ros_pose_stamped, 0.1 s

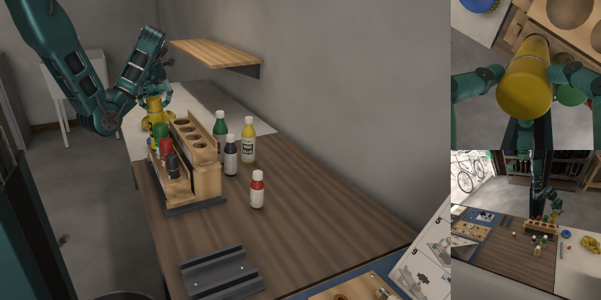R 302 288 270, -2 14 -99, 12 -98 -14, 48, tips 0 -33 152, 28 16 152, -28 16 152. Base. Camera 269 -741 619, 24 85 -47, 96 -27 -1
pose: {position: {x: 0.3020, y: 0.2884, z: 0.2703}, orientation: {x: -0.996, y: -0.061, z: 0.008, w: 0.070}}
gripper: {position: 0.0483}
thumb: {thumb_x: 0.0000, thumb_y: -0.0326, thumb_z: 0.1520}
index: {index_x: 0.0280, index_y: 0.0161, index_z: 0.1517}
middle: {middle_x: -0.0282, middle_y: 0.0163, middle_z: 0.1518}
base: {forward: 0.0000, left: 0.0000, turn_left: 0.000}

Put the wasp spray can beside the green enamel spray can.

pose: {position: {x: 0.3018, y: 0.2885, z: 0.2637}, orientation: {x: -0.996, y: -0.061, z: 0.007, w: 0.070}}
gripper: {position: 0.0337}
thumb: {thumb_x: 0.0000, thumb_y: -0.0102, thumb_z: 0.1433}
index: {index_x: 0.0009, index_y: -0.0009, index_z: 0.1377}
middle: {middle_x: -0.0012, middle_y: -0.0017, middle_z: 0.1377}
